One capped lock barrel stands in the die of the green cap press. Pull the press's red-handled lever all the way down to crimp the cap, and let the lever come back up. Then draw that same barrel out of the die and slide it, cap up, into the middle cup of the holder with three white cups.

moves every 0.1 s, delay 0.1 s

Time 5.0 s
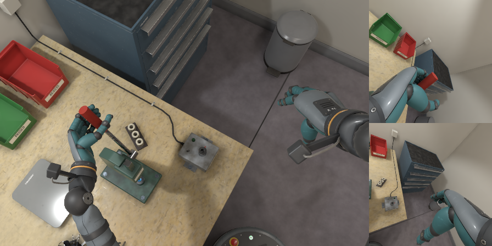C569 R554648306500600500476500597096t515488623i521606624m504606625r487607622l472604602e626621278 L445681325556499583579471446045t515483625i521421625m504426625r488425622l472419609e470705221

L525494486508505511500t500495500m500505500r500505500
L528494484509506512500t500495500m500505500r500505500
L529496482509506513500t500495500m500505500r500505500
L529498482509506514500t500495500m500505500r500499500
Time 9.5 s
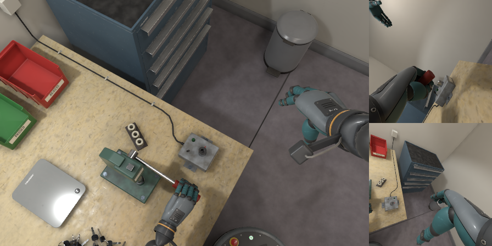C569 R555648306500600500476500597096t515488623i521606624m504606625r487607622l472604602e625621278 L500759291511564576438564455000t517437617i521431624m504446623r488439620l472427609e518739197

L497507500i500516496
hold
Lt502489493i500514497r500501500l500502500
L497506499t501492495i500510498m500502499
L499500498498500497500t500497499i500504500m500501500l500501500
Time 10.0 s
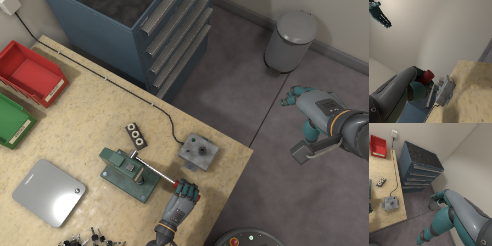C569 R555648306500600500476500597096t515488623i521606624m504606625r487607622l472604602e625621279 L500759291510564576437564455000t517437616i521431624m504446623r488440620l472427609e518739197

L502492496496500494500t500501500i499500500m500499500r500499500l500499500
L505481495495500490500t500501500i500499500m500498500r500498500l500498500
L507471493495500486500t500502500i500499500m500497500r500497500l500498500
L506467494495501483500t500503500i500499499m500497500r500497500l500498500
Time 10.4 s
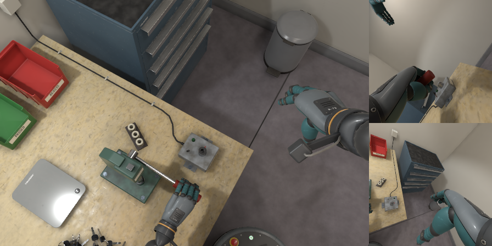C569 R554648306500600500476500597096t515488623i521606624m504606625r487607622l472604602e625621278 L501756290516567572443566452000t517438617i521428625m504446622r487439620l472426609e517739195

L505466495496501481500t499512503i500496500m500493501r500494500l500495500
L503465496496500481500t498530507i500488500m500485502r500489501l500490500
L502465497496500481500t498535507i500481500m500480502r500487501l500485499
L501465499497500481500t499535504i500479499m500481501r500486501l501481495
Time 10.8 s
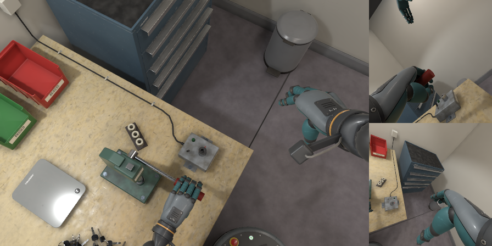C569 R555648306500600500476500597096t515488623i521606624m504606625r487607622l472604602e625621278 L504741288534566567461575446007t516451620i521421625m504437624r487431621l472418609e514737193

L500465500497500481500t499525501i500480498m500486500r500486500l501485494
L498465501497499481500t500516500i500486498m500493500r500491500l501493497
L496466503497499481500t500508500i500492499r500497500l499500501
L494466504496499481500i500499500r500501500l499506503
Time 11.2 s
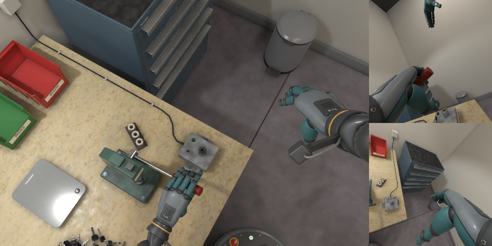C569 R554648306500600500476500597096t515488623i521606624m504606625r487607622l472604602e625621278 L504726288551558564483579442068t515487624i521393623m504417625r487414621l473399604e509736194

L493466504496498481500i500504502l500507503
L491467506496497481500i500505502l500505502
L489468507496497481500i500509502l500503501e483493505
L488469507496497482500
